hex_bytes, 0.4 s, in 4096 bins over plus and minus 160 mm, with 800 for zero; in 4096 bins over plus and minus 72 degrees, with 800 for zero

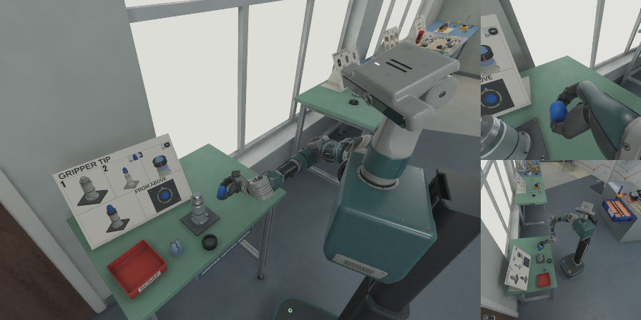R -64 768 735, -69 72 -1, -1 -1 100, 33, tips 15 20 124, 24 68 125, 6 69 126, -10 40 60, -21 40 54. Base. Camera 844, 1 63 78, 100 -1 0

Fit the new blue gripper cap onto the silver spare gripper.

BAB53954E889803775ABC8007EE80280181480180180D7FC8038088267FB7F1821800800800
